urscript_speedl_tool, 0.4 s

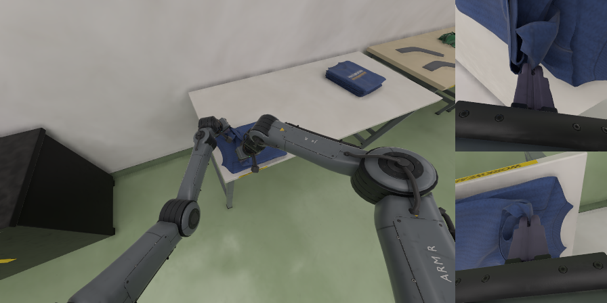R 69 635 366, -17 97 19, -92 -9 -37, 3. L -7 637 551, 35 76 55, -76 57 -31, 3. Base. Head 6 57. Camera 1517, 0 84 54, 100 0 0

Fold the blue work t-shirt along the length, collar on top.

speedl(in_tool([0.000, 0.004, 0.003, 0.14, -0.01, -0.04]), a=5) # right
rq_move(255) # right
speedl(in_tool([0.000, 0.005, 0.003, 0.04, 0.00, -0.02]), a=5) # left
rq_move(252) # left
set_base([0.000, 0.000, 0.000])
set_head([0.00, 0.00])
